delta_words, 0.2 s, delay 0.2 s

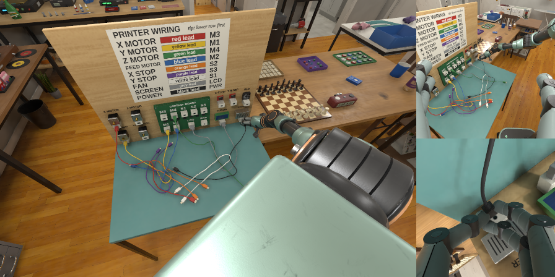R 214 746 696, -39 72 58, -87 -50 4, 0, tips 0 -4 142, 12 17 148, -12 2 142. L -352 192 114, 70 29 65, 68 0 -73, 126, tips 0 75 145, 12 -74 147, -12 -74 147. Base. Camera 809, 0 78 62, 100 0 0

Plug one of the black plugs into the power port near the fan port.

R left 3 up 1 away 13 ccw 1 tipleft 1t500521487i500468484m500495497 L right 0 tipaway 0 B500500500
